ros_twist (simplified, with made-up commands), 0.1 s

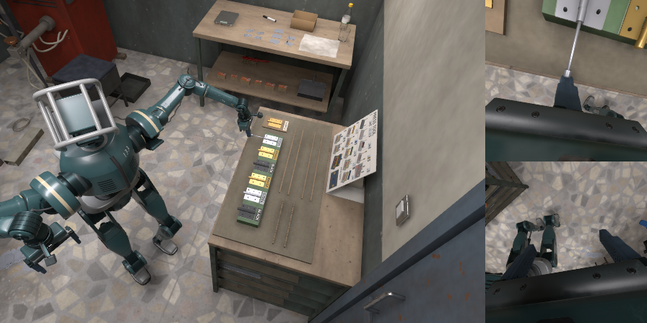R 256 -328 350, 0 0 -100, 0 -100 0, 110. L 263 705 48, 22 9 -97, 36 -93 0, 0. Base. Camera 887 -288 1317, -33 51 -79, 80 60 5

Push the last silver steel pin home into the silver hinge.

right_twist: {linear: {x: 0.000, y: 0.000, z: 0.000}, angular: {x: 0.00, y: 0.00, z: 0.00}}
right_gripper: {position: 0.110}
left_twist: {linear: {x: 0.081, y: 0.031, z: 0.000}, angular: {x: 0.00, y: 0.00, z: 0.00}}
left_gripper: {position: 0.000}
cmd_vel: {linear: {x: 0.000, y: 0.000}, angular: {z: 0.00}}
